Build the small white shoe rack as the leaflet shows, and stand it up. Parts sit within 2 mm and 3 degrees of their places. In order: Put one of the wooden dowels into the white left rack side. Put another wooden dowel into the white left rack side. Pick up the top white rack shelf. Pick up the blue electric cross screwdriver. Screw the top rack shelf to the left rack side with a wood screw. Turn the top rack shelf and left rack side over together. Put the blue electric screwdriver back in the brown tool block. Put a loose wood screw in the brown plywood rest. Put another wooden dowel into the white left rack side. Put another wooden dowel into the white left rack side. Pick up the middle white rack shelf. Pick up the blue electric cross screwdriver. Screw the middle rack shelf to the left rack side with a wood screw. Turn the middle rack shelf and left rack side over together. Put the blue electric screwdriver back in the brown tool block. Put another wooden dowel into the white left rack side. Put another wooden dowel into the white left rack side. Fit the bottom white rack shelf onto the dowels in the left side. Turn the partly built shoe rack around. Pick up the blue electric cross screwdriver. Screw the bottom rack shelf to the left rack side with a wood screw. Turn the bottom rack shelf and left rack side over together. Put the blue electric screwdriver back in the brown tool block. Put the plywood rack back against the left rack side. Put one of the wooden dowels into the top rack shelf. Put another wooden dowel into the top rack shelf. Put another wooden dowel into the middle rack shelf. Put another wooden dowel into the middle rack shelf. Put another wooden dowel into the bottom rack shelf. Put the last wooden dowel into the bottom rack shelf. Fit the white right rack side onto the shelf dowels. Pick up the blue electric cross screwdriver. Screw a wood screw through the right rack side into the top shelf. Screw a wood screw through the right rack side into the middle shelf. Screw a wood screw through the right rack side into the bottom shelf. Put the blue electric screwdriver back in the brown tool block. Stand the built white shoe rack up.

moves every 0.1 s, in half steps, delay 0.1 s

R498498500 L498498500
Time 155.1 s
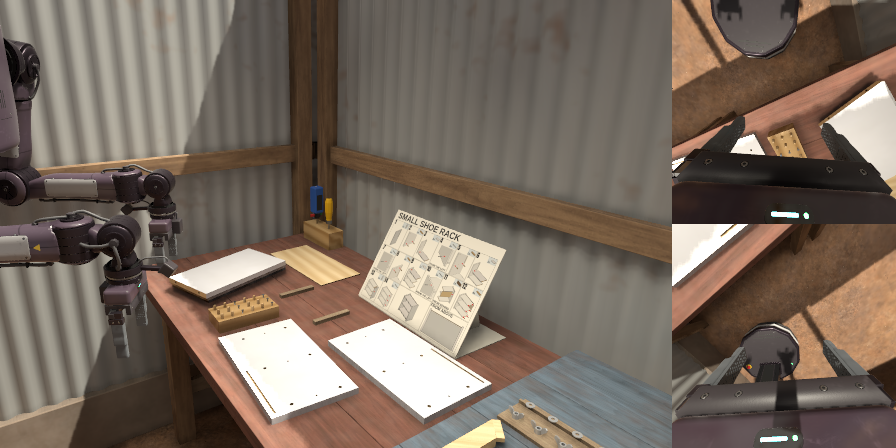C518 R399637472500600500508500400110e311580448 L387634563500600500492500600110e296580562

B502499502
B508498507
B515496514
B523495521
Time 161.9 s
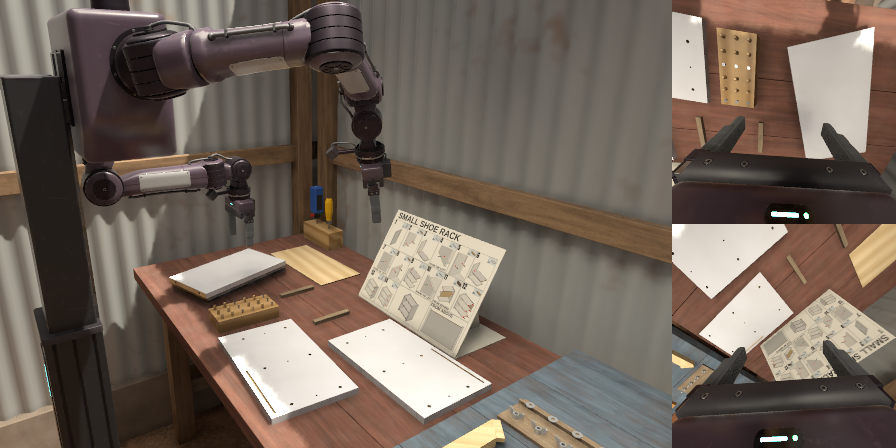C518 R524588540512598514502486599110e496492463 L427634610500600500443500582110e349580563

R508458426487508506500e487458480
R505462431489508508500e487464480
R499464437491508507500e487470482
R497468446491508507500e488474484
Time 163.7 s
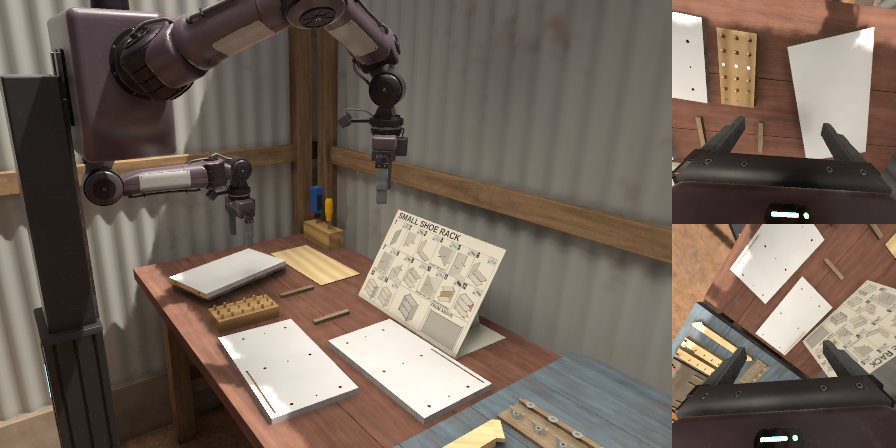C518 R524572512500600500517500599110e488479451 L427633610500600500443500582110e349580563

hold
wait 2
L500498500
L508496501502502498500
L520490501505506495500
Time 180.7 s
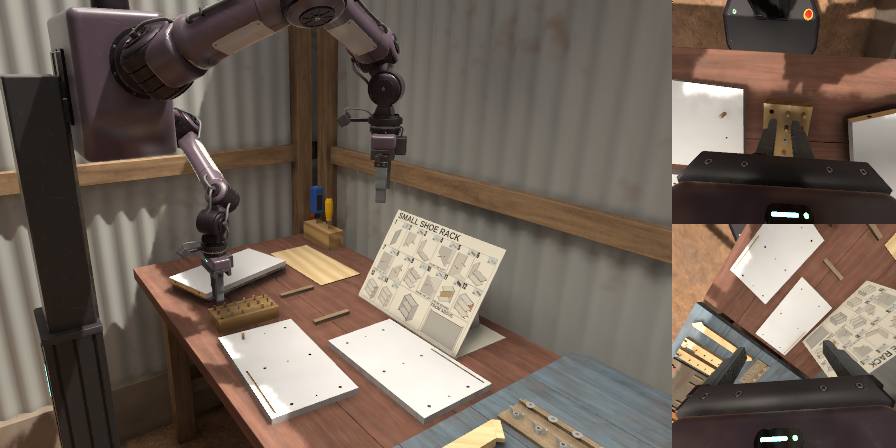C518 R524572512500600500517500599110e488478450 L418660565500600500447500585020e384551622

L496528501
L498522500
L498512500
L498504500
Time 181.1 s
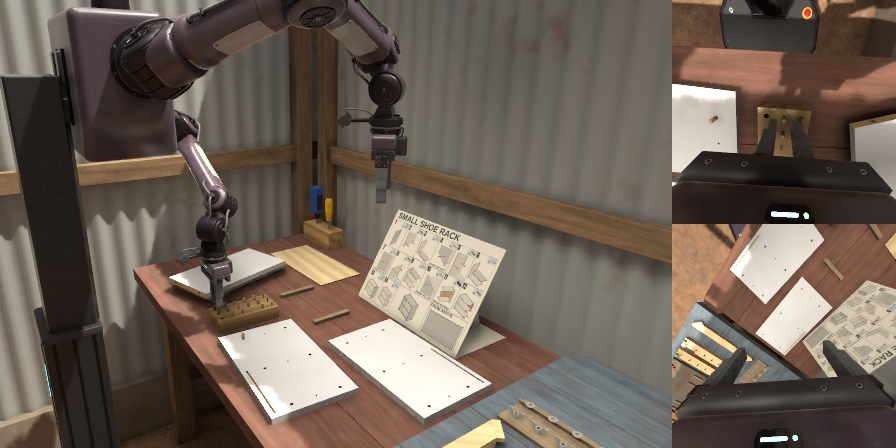C518 R524572512500600500517500599110e488478450 L417665566500600500447500585020e383553620

hold
hold
hold
L498512500
L498526500
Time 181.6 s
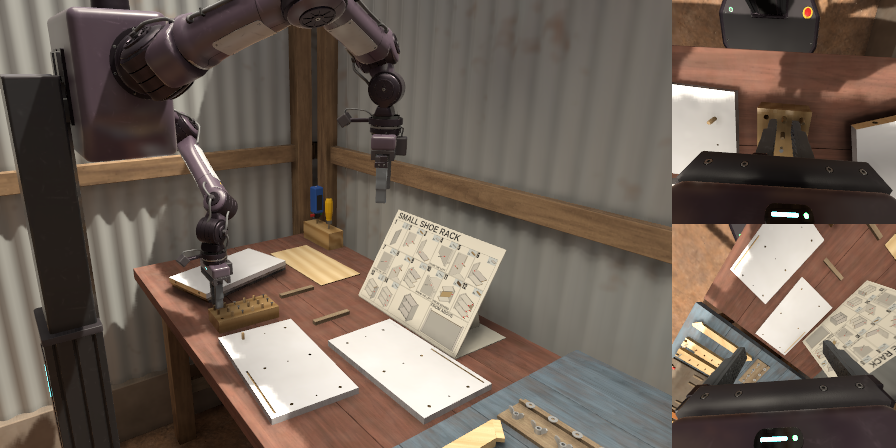C518 R524572512500600500517500599110e488478450 L417666566500600500447500585020e384553620

L496528501
L496522501e509508489
L498512500e509502493
hold
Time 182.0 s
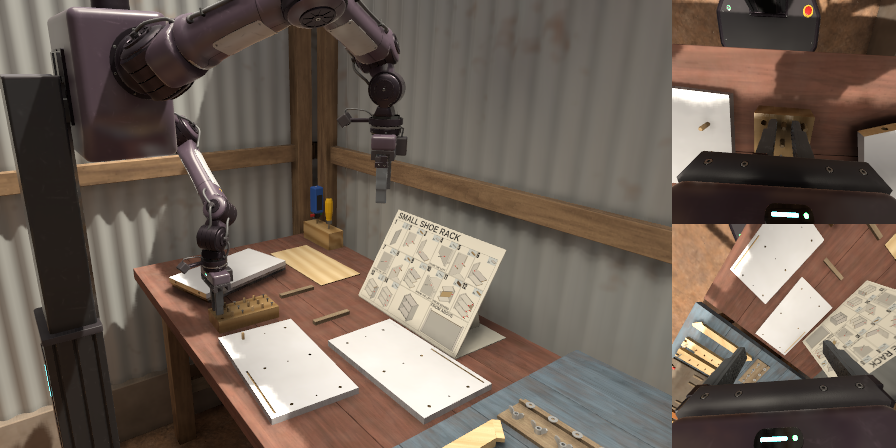C518 R524572512500600500517500599110e488479450 L417672566500600500447500585020e384555618

hold
L496500501500498500480
hold
hold
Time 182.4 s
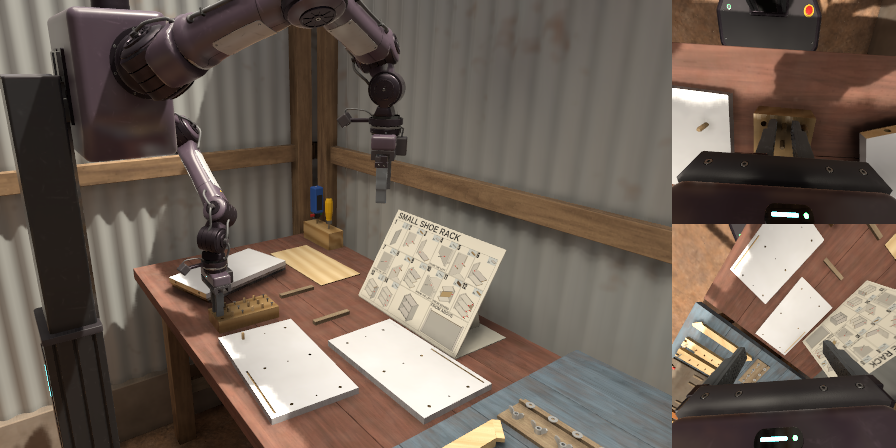C518 R524572512500600500517500599110e488478450 L417672566500600500446500584020e384555617

hold
hold
hold
hold
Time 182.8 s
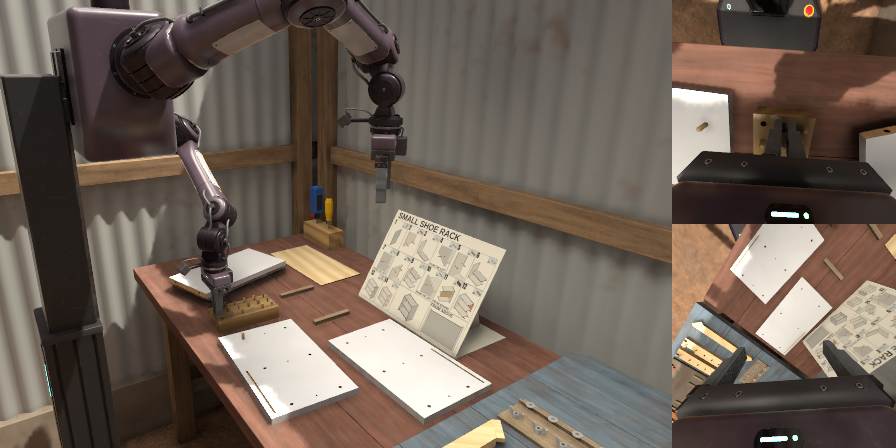C518 R524572512500600500517500599110e488478450 L417672566500600500446500584006e384555617

hold
L498478500
L498456500
L498450500500494500500
L498456500500486500500
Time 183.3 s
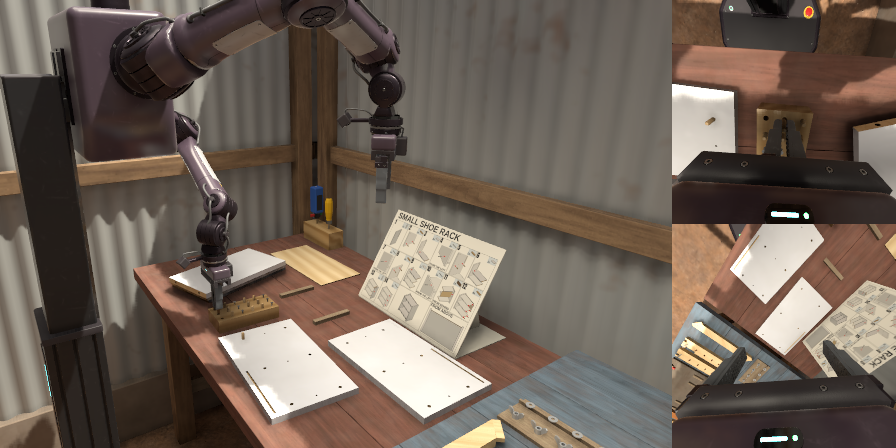C518 R524572512500600500517500599110e488478450 L417665566500600500445500583006e383553620

L510458499500474500500e501492508
L524460495500464500500e497506496
L547468489500454500500e487532476
L563480485500444500500e486550456
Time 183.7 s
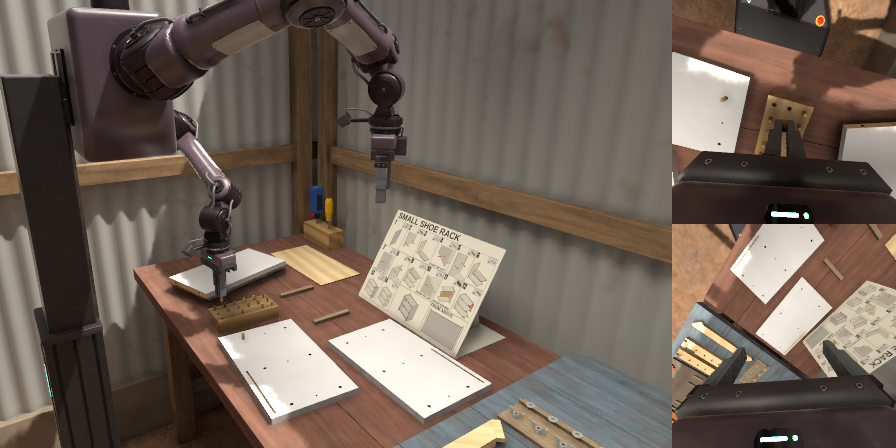C518 R524572512500600500517500599110e488479450 L421657565500600500428500570006e382553621

L572488484500440500500e496556440
L578494483502438500500e496562424
L581498485502436498500e493566404
L579500485500438498500e498556399
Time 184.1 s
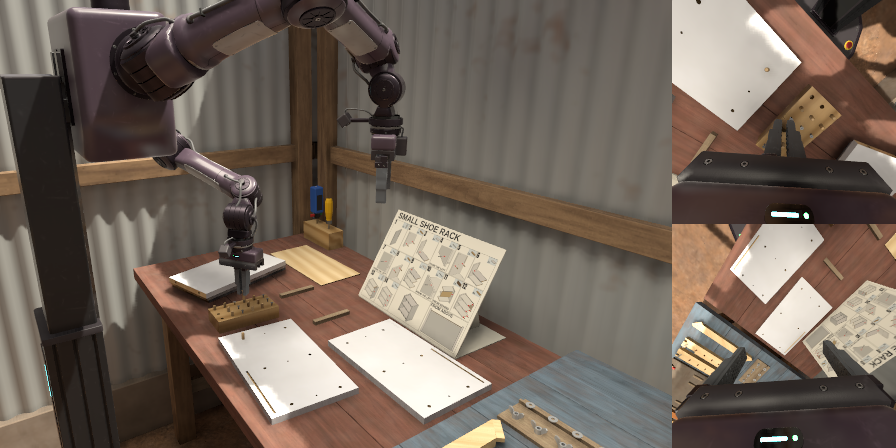C518 R524572512500600500517500599110e488479450 L441655561500600500403500524006e379569603

L575500486500440500500e511538408
L573502486502442500500e526520422
L567506487502446498500e528510438
L559508490502452498500e525504450
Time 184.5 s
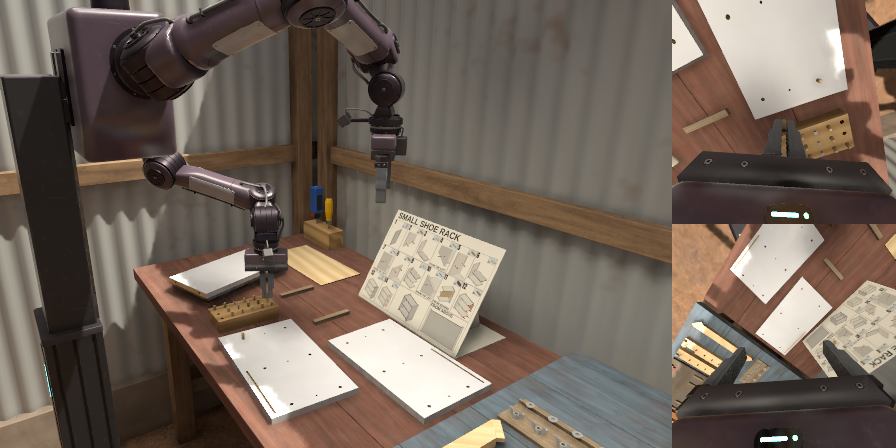C518 R524572512500600500517500599110e488479450 L455656558499600500401499485006e381574588

L546514494502460498500e523500462
L534520495502466498500e519496473
L520522497501474496500e511498480
L508520499501480496500e504500485
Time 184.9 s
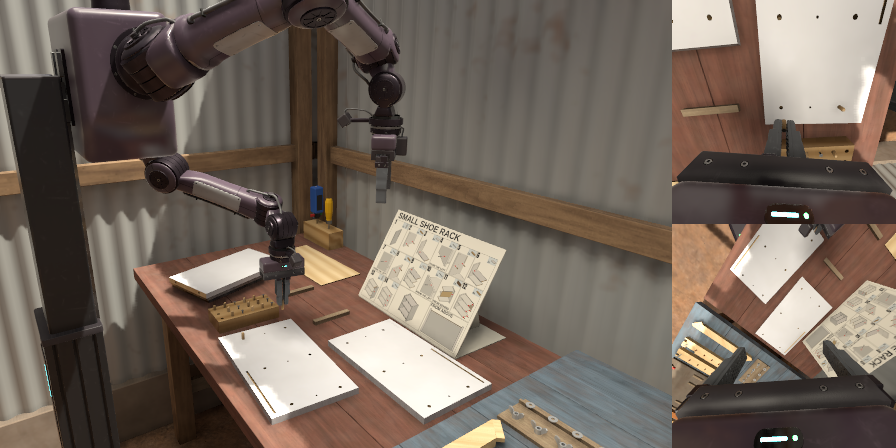C518 R524572512500600500517500599110e488479450 L464660556499600499410498456006e386575579

L502522502502488498500e505500489
L500524502e511498490
L500524500e511496492
L500520500e511496494
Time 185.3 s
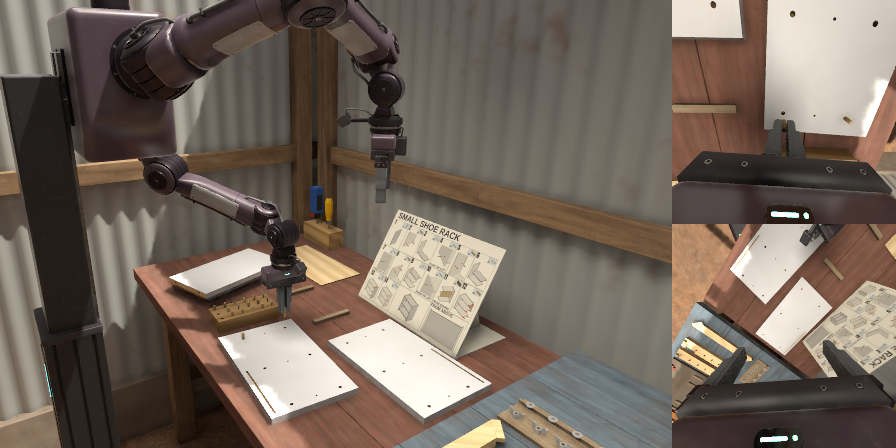C518 R524572512500600500517500599110e488478450 L465666556499600500414499450006e386575576

L498510502
hold
hold
hold
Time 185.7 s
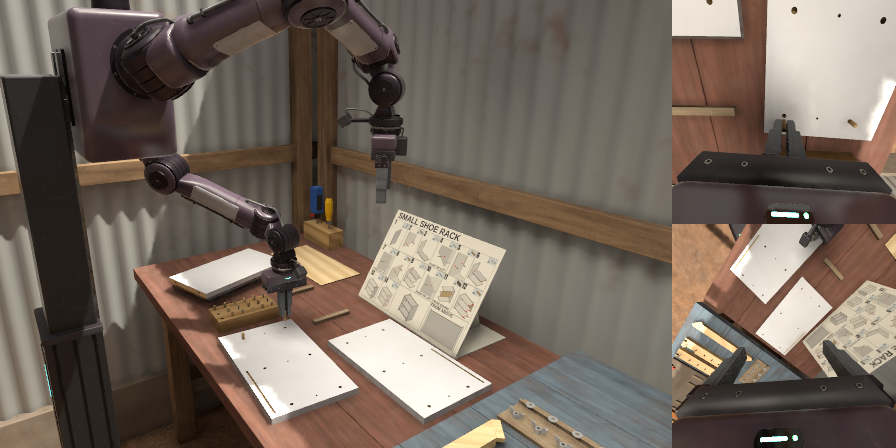C518 R524572512500600500517500599110e488479450 L465668556500600500413500450006e387575576

hold
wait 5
Le513494504
Le518490512
L498504500
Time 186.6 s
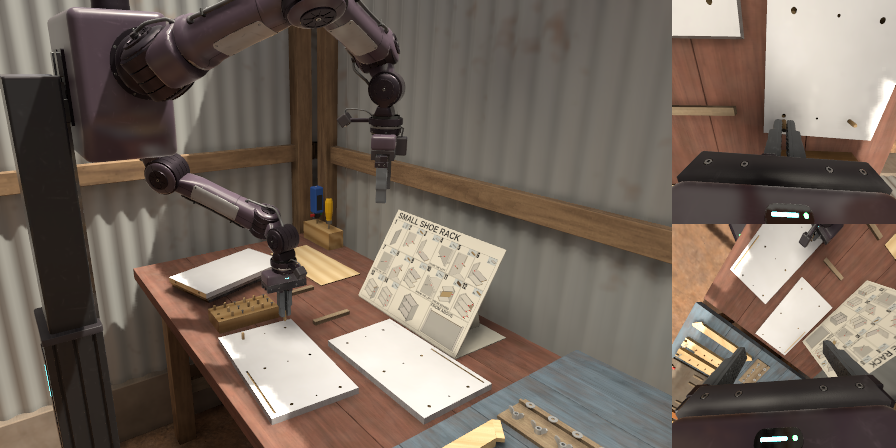C518 R524572512500600500517500599110e488478450 L465668556500600500413500450006e388574577

L498516500
L498520500
L496518501
L496516499
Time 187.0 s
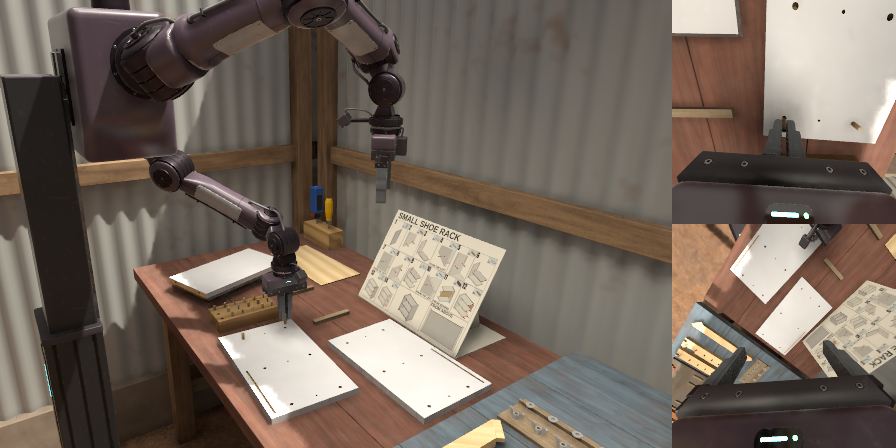C518 R524572512500600500517500599110e488478450 L465671557499600500413500450006e390573577

L498516500
L498512500
hold
L498502500
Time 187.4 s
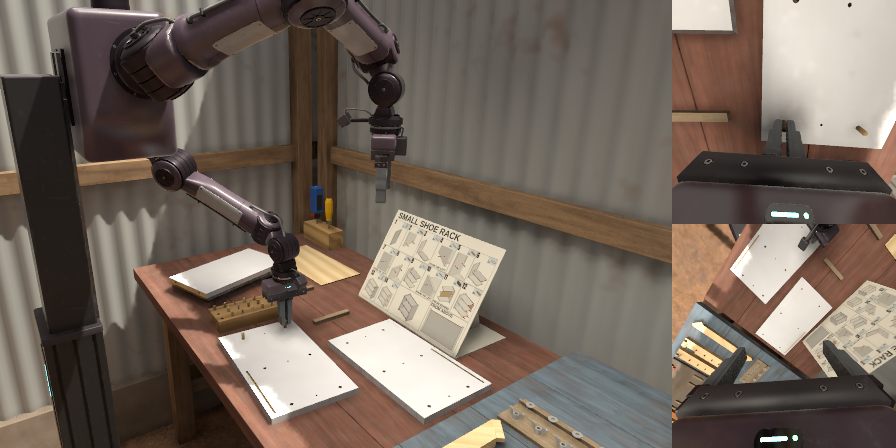C518 R524572512500600500517500599110e488478450 L465674556499600500413500450006e392572576

hold
hold
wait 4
R496500501 L498502500
R496502501 L498504500
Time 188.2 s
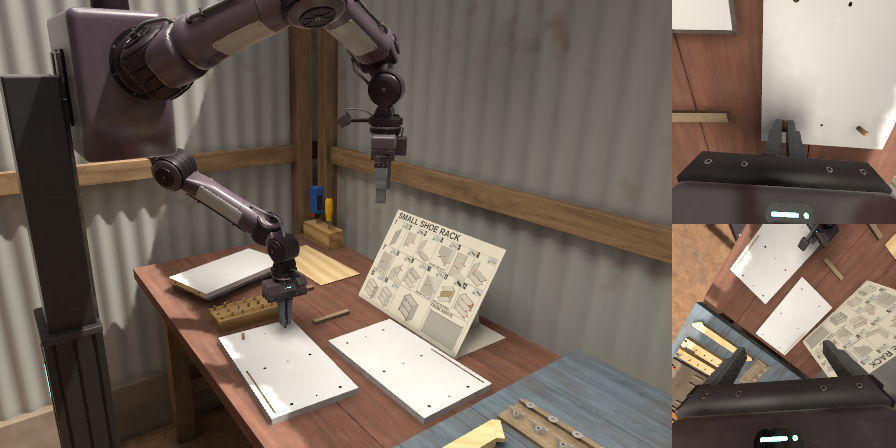C518 R524572512500600500517500599110e488478451 L465674556499600500413500450006e392572576

R498504500e501506506 L498508500e504506499
R498506500e501508506 L498510500e504510499
R498506500e503510506 L498512500e504508499
R498506500e503508506 L498512500e506504497
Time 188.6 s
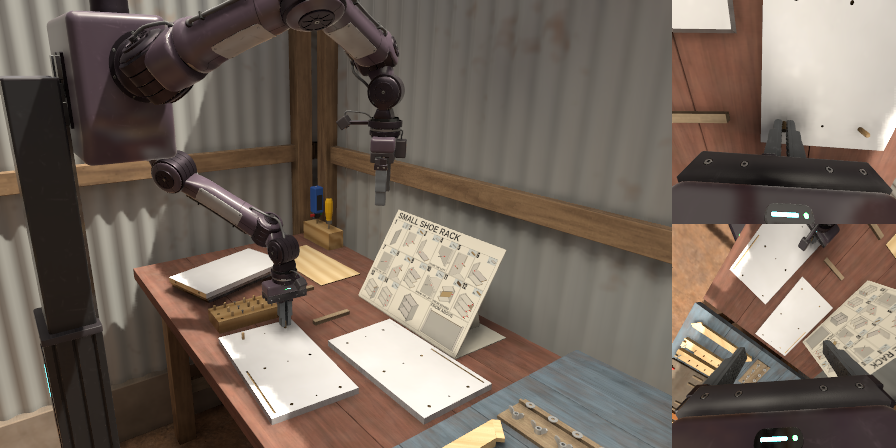C518 R524573512500600500517500599110e488480451 L465675556500600500413500450006e392574576

R498508500e503508506 L496514501e506504497
R498506500e503508506 L496516501e506504497
R498504502e503506504 L498514500e508504497
R498502500
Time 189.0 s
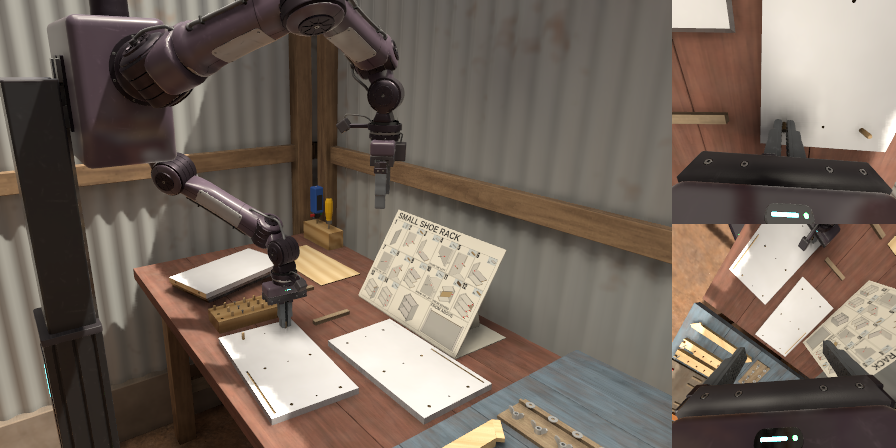C518 R524575511500600500517500599110e488481451 L465676556500600500413500450006e392575576

hold
R500500500 L496510501
hold
hold
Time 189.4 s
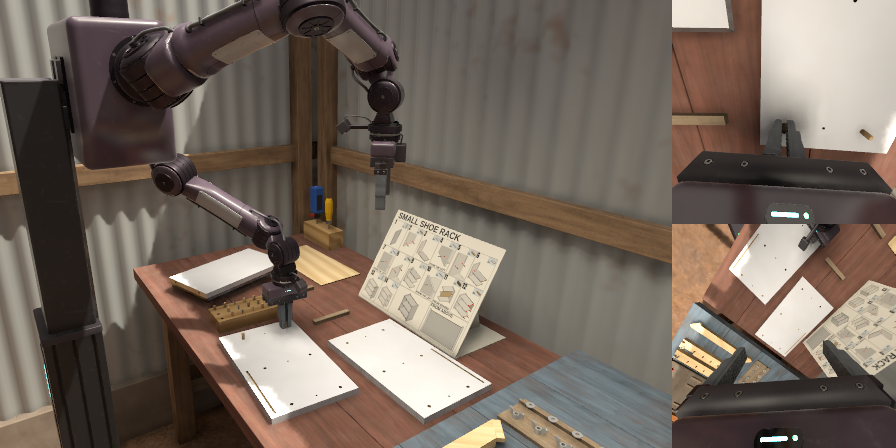C518 R524575511500600500517500599110e488482451 L465677556500600500413500450006e392576576

L496506501
L496502501500498500514
L496500501
hold
hold
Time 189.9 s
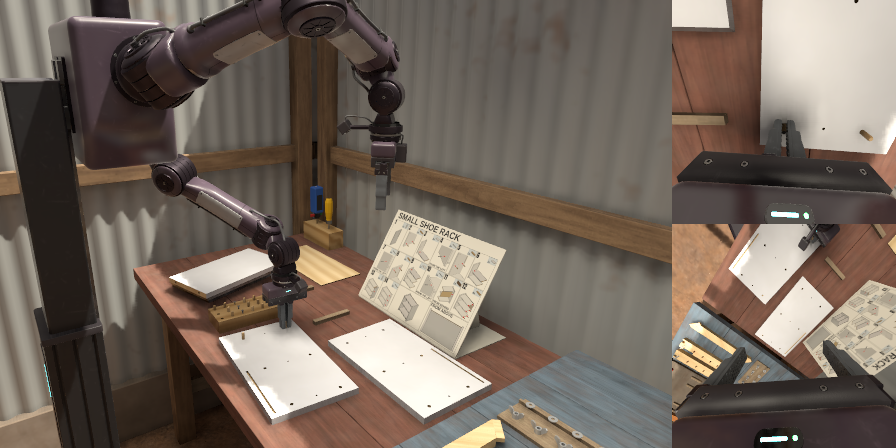C518 R524575511500600500517500599110e488482451 L465677556499600500414500449006e392576576

hold
hold
R496498501 L498494500
L498478500e485508496
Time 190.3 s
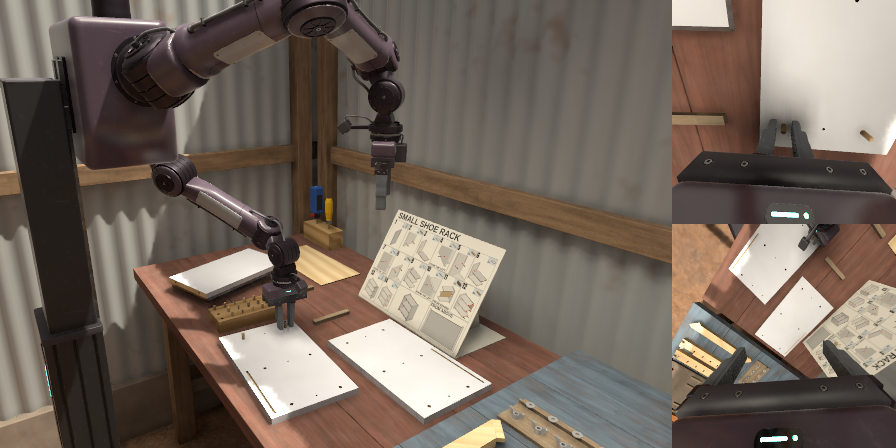C518 R524575511500600500517500599110e488482450 L465677556499600500414500449020e391576576

L498460500e471514494
L496452503e471512494
L500446502e477510491
L500436502e473510483
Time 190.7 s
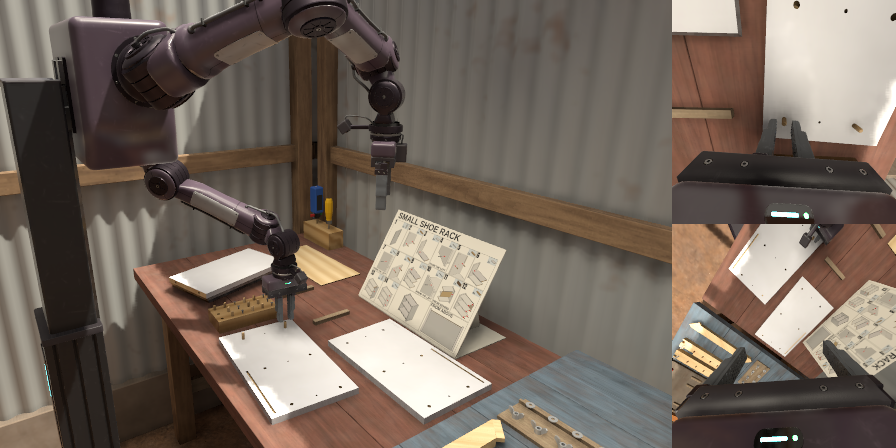C518 R524575512500600500517500599110e488482450 L465668557500600500414500449020e384579574

L498430502e473510480
L496454501500500500500e486504486
L496484501
hold
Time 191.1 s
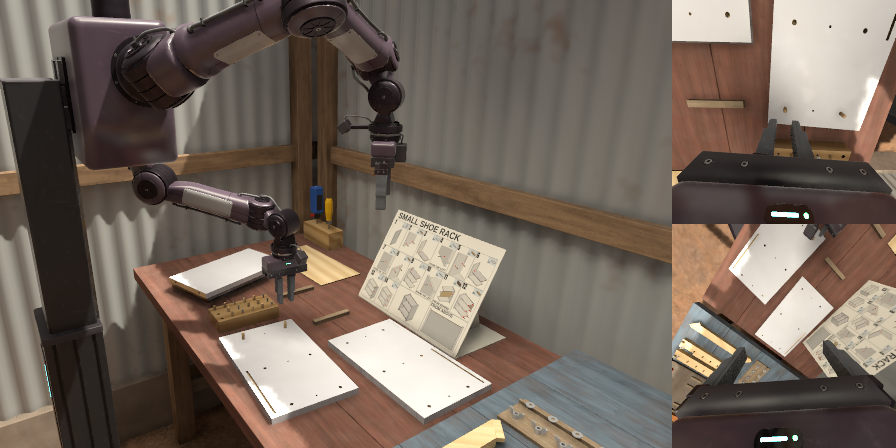C518 R524575511500600500517500599110e488482451 L465657557500600500414500449020e379581571

hold
hold
L498498500 B500500501
B498503507
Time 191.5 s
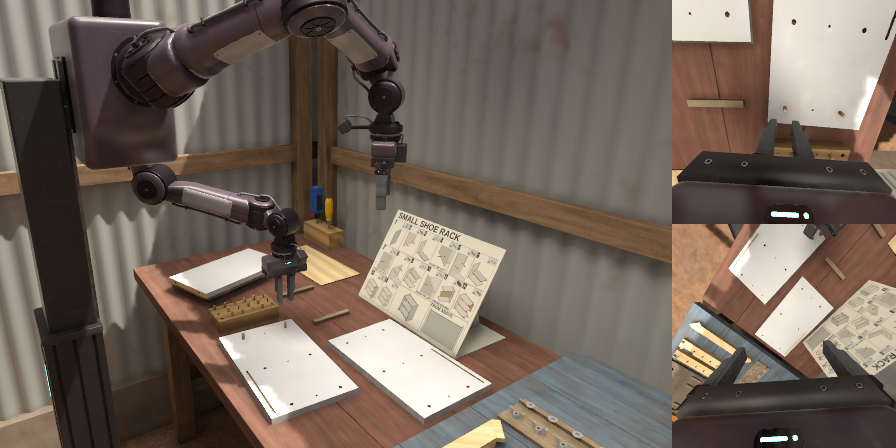C518 R524575512500600500517500599110e488482451 L465657557500600500414500449020e379581572

B495508519
B491513533
B488517545
B485521556
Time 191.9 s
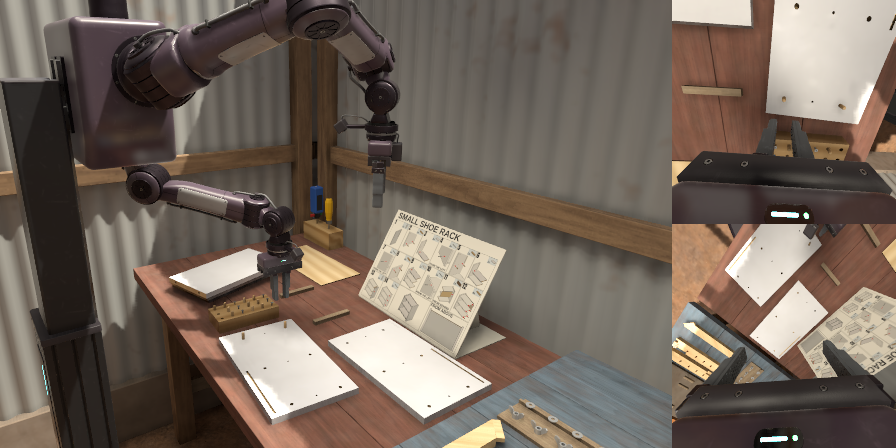C518 R520576524500600500510500600110e488482463 L458657565499600500418500443020e368581574

B482524564
B481526569
B480527573
B480527573
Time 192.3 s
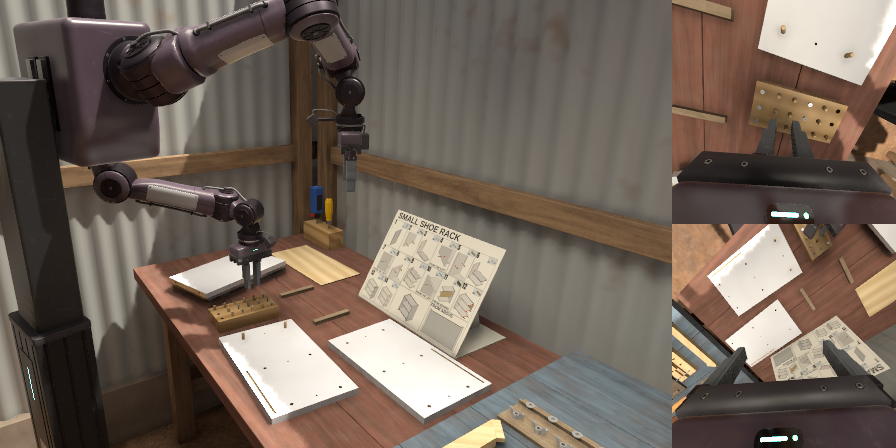C518 R504575552500600500492500600110e484482484 L436657582500600500429500430020e349581575

B480526571
B482525566
B484522558
B487518548
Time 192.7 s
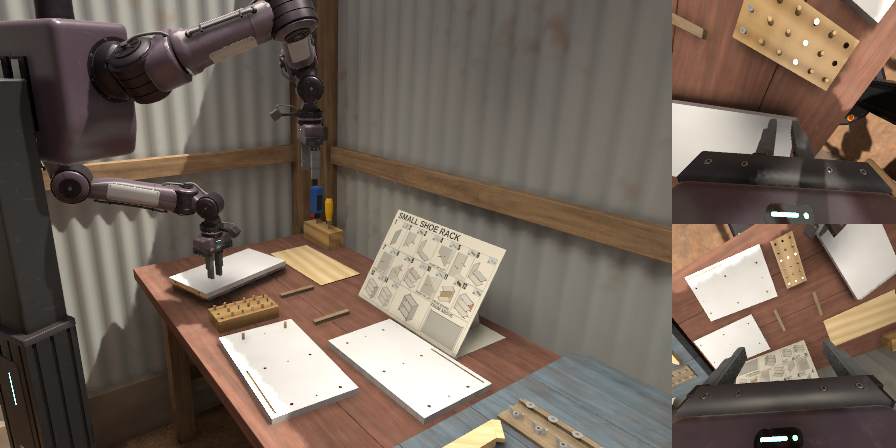C518 R478575582500600500471500596110e474482511 L406657597500600500445500416020e322581572

B491514537
B494509524
B497504510
hold
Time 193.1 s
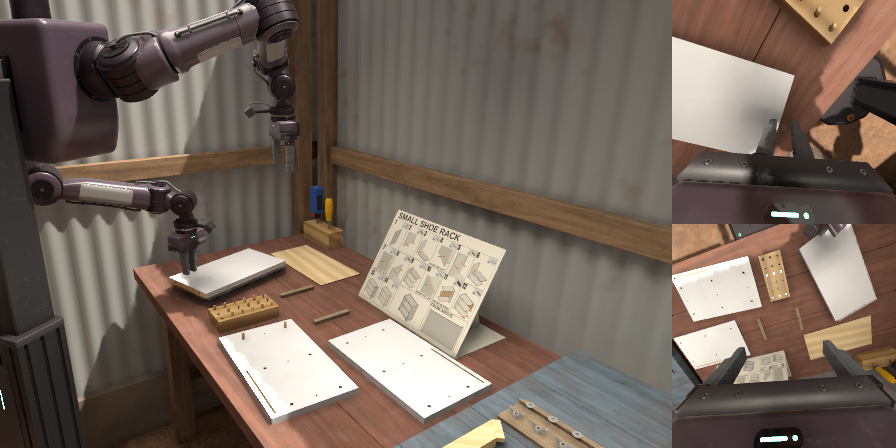C518 R461575597500600500460500592110e465482526 L387657602500600500456500410020e308581567

hold
hold
hold
hold
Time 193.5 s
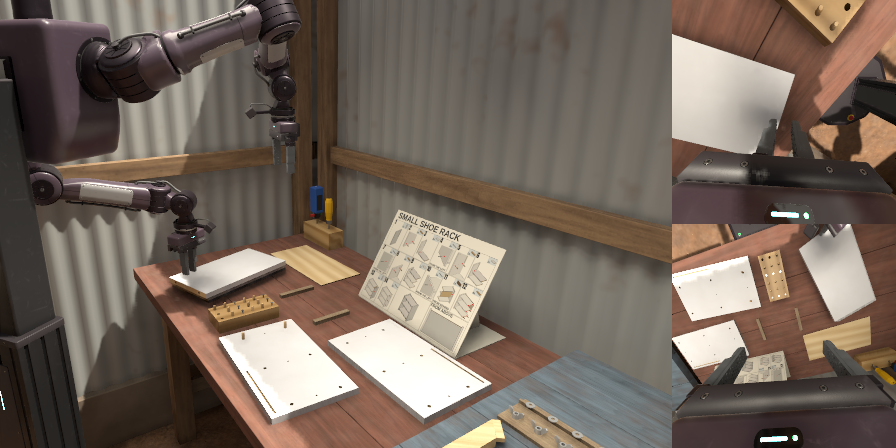C518 R463576596500600500460500592110e465482526 L389657602500600500456500410020e308581567

hold
hold
hold
hold
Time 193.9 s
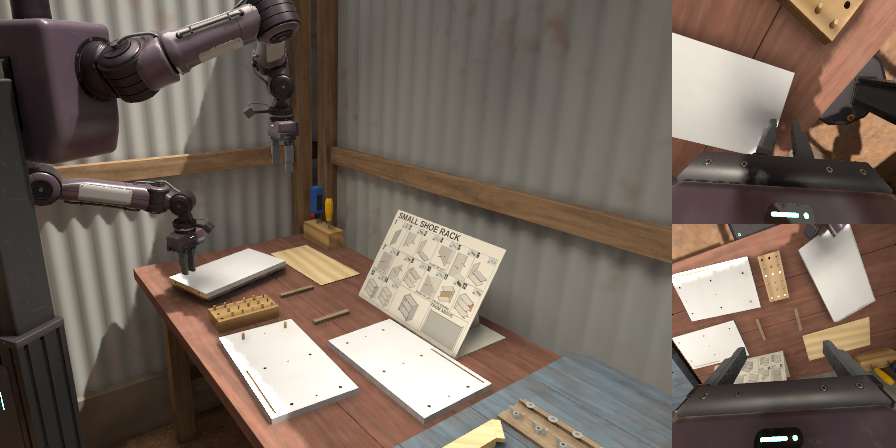C518 R462575597500600500460500592110e465482526 L388657602500600500456500410020e308581567

R474530500502496502460e511532505 L493498505500514498540
R446564501506490503460e517558508 L488498512497528494540
R434584501507490505460e517566510 L484498518497538492540
R430588504509490507500e510562517 L483498521499544492540
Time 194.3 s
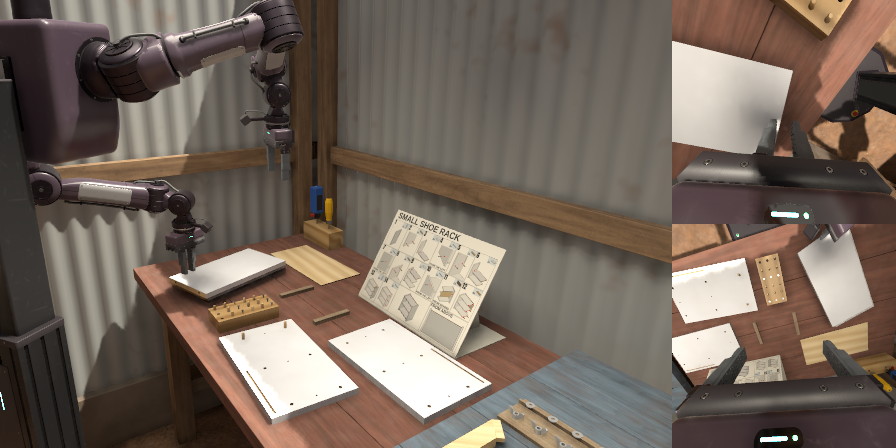C518 R455585597498600503456497590109e468491527 L387657604502600499444500417020e306581568

R430590504509492507464e508560515 L483498523499548490540
R428590504509492505500 L483500521499550490540
R428590504509492505500 L483498521499550490540
R428590502509490507500 L481498521500550488500
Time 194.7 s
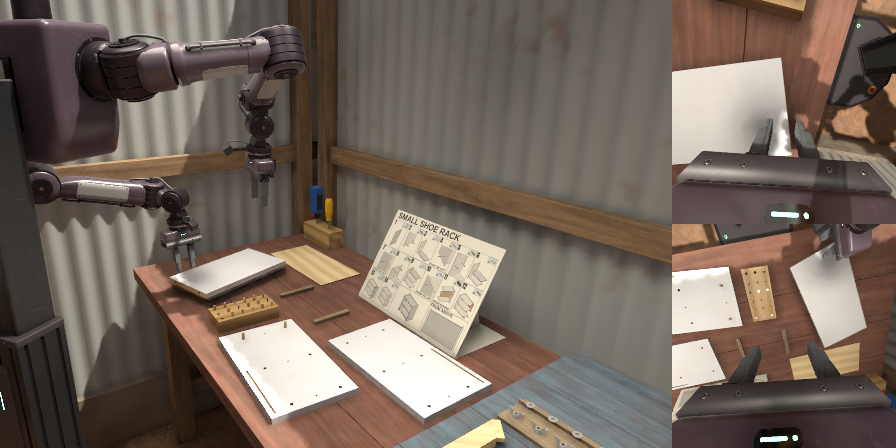C518 R440605598494599508450490586066e469503532 L383657609508600496418505444046e304581572

R430590502511490507500 L481498523500550488500
R430590504511492505500e488560532 L483498523500550488500
R430592504509492505500e485564534 L483496523502550488500
R430592504509492505500 L483498521504548487500e485486540
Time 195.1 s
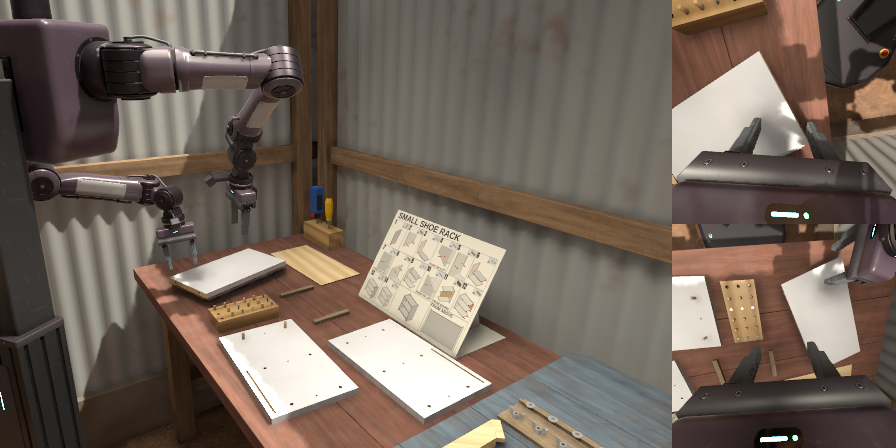C518 R427623599489599513446483582066e467512538 L380657613514599493404512474064e301579576

R430590502511490505500 L481498521504548487500
R430588504511490505500 L481498521504548487500
R438580503508492503500 L482498519506544487500
R446570501508494503500 L484496518507540489500
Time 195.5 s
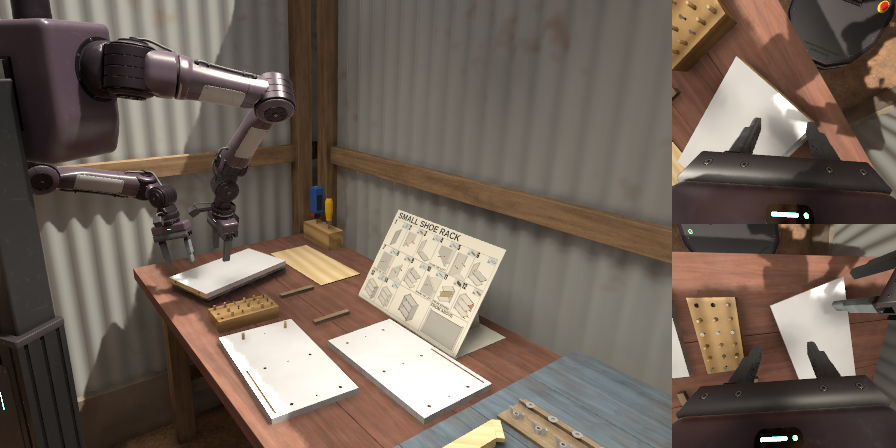C518 R412643600484597518441476577066e461525546 L377657618521597490403522511064e297577584

R458556502506496503500 L488496514505532491500
R472542500504496501500 L491498511503526492500
R486534500 L493502507503520494500
R496532499 L495508505503514495500
